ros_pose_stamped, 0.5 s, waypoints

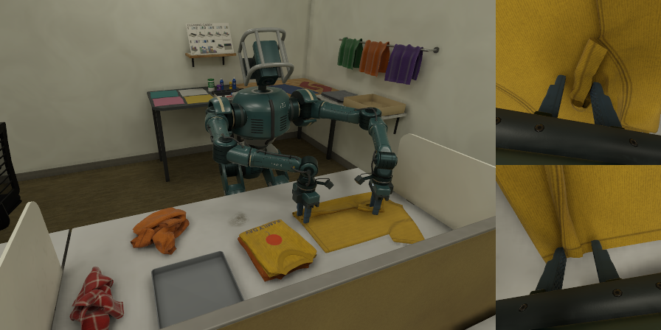R 525 -35 25, -1 -1 -100, 100 2 -1, 36. L 574 251 23, -1 0 -100, -88 47 1, 36. Base. Camera 1302 -537 706, -84 30 -46, 34 94 0
right_pose: {position: {x: 0.5250, y: -0.0348, z: 0.0253}, orientation: {x: 0.698, y: 0.716, z: -0.006, w: 0.002}}
right_gripper: {position: 0.0364}
left_pose: {position: {x: 0.5737, y: 0.2512, z: 0.0234}, orientation: {x: 0.514, y: -0.858, z: -0.003, w: 0.004}}
left_gripper: {position: 0.0359}
base: {forward: 0.0000, left: 0.0000, turn_left: 0.000}

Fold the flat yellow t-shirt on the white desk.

right_pose: {position: {x: 0.5517, y: -0.0344, z: 0.0250}, orientation: {x: 0.698, y: 0.716, z: -0.005, w: 0.003}}
left_pose: {position: {x: 0.5986, y: 0.2399, z: 0.0242}, orientation: {x: 0.514, y: -0.858, z: -0.003, w: 0.003}}
base: {forward: 0.0000, left: -0.0002, turn_left: 0.000}
